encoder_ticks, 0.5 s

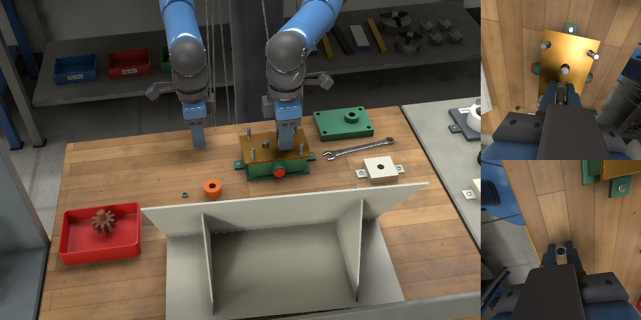R joints -9 -1 98 0 -96 -87, 425 -160 14, 0 0 -100, 99 11 0, 23. L joints -23 17 84 0 -101 -61, 501 35 66, 0 0 -100, -99 -11 0, 23. Torso joints 818. Base. Camera 1353 -45 839, -72 -1 -70, 2 100 -4
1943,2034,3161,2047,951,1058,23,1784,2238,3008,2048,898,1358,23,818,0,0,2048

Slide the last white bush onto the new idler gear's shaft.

1942,2033,3165,2047,948,1058,0,1784,2238,3009,2048,896,1358,40,818,0,0,2048
